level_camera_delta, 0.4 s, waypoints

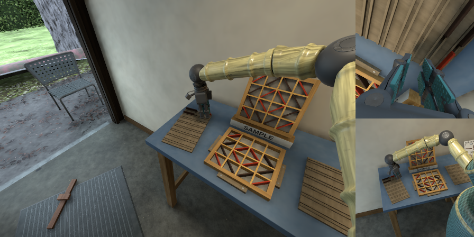R 129 536 681, 20 98 -6, 25 0 97, 26. Base. Camera 608, -3 64 77, 100 4 0

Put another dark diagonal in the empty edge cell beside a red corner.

R418505573500525501500 B500500500
